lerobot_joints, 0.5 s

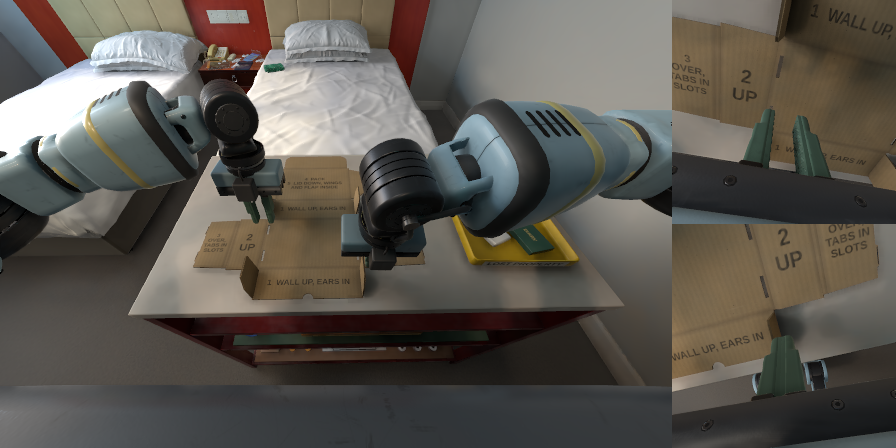R joints 126 26 -95 123 -95 86 -82, 406 -63 909, 16 -1 -99, -1 -100 0, 0. L joints 114 33 -81 97 91 -99 64, 509 152 908, -9 -1 -100, 1 -100 0, 20. Torso joints 376. Base. Head 0 52. Camera 201 0 1272, 62 0 -78, 0 -100 0
{"right_j1.pos": 126.0, "right_j2.pos": 25.8, "right_j3.pos": -95.4, "right_j4.pos": 123.2, "right_j5.pos": -95.4, "right_j6.pos": 86.1, "right_j7.pos": -81.5, "right_grip.pos": 0, "left_j1.pos": 113.7, "left_j2.pos": 33.4, "left_j3.pos": -81.1, "left_j4.pos": 96.8, "left_j5.pos": 91.1, "left_j6.pos": -98.5, "left_j7.pos": 64.0, "left_grip.pos": 18, "t1.pos": 376.5, "forward.pos": 0.0, "left.pos": 0.0, "turn_left.pos": 0.0, "pan.pos": 0.0, "tilt.pos": 51.6}

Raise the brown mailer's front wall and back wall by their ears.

{"right_j1.pos": 127.6, "right_j2.pos": 20.4, "right_j3.pos": -102.4, "right_j4.pos": 135.0, "right_j5.pos": -119.1, "right_j6.pos": 91.4, "right_j7.pos": -62.9, "right_grip.pos": 31, "left_j1.pos": 115.9, "left_j2.pos": 19.5, "left_j3.pos": -82.4, "left_j4.pos": 58.1, "left_j5.pos": 95.2, "left_j6.pos": -107.1, "left_j7.pos": 41.2, "left_grip.pos": 31, "t1.pos": 378.3, "forward.pos": 0.0, "left.pos": -0.2, "turn_left.pos": 0.0, "pan.pos": 0.1, "tilt.pos": 51.5}
